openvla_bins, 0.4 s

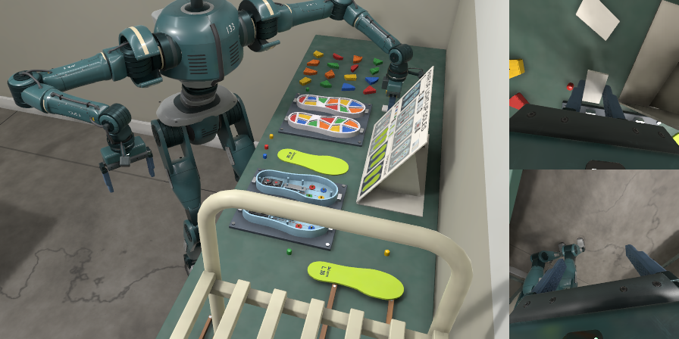R -347 28 1333, 2 75 66, -86 35 -38, 110. L 499 -229 1733, 3 76 65, -32 62 -72, 33. Base. Camera 1850, -2 -76 -65

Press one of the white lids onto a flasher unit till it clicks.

128 128 128 128 128 128 255 59 107 135 128 128 128 0 128 128 128
